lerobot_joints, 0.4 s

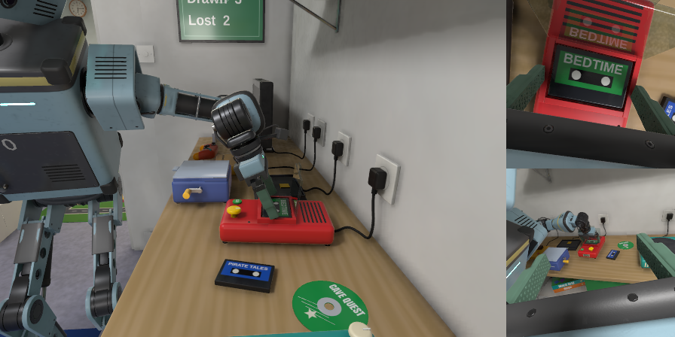R joints 90 29 -15 112 -63 72 -25, 442 -91 424, -9 99 -7, 99 10 8, 110. L joints -17 70 51 125 -126 99 89, 338 589 78, 10 41 -91, 96 -27 -1, 110. Torso joints 336. Camera 912 408 366, -92 22 -33, 23 97 0
{"right_j1.pos": 90.0, "right_j2.pos": 29.0, "right_j3.pos": -15.2, "right_j4.pos": 111.6, "right_j5.pos": -62.6, "right_j6.pos": 72.5, "right_j7.pos": -25.4, "right_grip.pos": 100, "left_j1.pos": -17.3, "left_j2.pos": 69.5, "left_j3.pos": 51.1, "left_j4.pos": 124.8, "left_j5.pos": -126.1, "left_j6.pos": 98.5, "left_j7.pos": 88.9, "left_grip.pos": 100, "t1.pos": 335.8}

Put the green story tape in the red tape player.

{"right_j1.pos": 90.0, "right_j2.pos": 29.0, "right_j3.pos": -15.2, "right_j4.pos": 111.6, "right_j5.pos": -62.5, "right_j6.pos": 72.5, "right_j7.pos": -25.4, "right_grip.pos": 100, "left_j1.pos": -16.4, "left_j2.pos": 69.8, "left_j3.pos": 53.1, "left_j4.pos": 125.2, "left_j5.pos": -124.9, "left_j6.pos": 101.0, "left_j7.pos": 88.2, "left_grip.pos": 100, "t1.pos": 335.9}
